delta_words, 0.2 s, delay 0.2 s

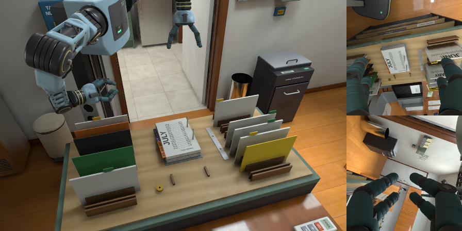R -277 545 835, 71 15 68, -12 -93 33, 17, tips 19 -17 131, 19 16 131, -19 17 131, -19 -16 131. L 40 396 934, 1 97 -23, 100 0 6, 112, tips 19 66 131, 19 -66 131, -19 -66 131, -19 66 131. Base. Camera 768, -1 65 76, 100 2 0

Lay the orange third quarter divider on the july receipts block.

R left 54 up 13 near 63 tipnear 18 ccw 7 tipleft 1 open 1t500499500i500500501m500500500r500500500 L right 0 tipaway 0 B500500500
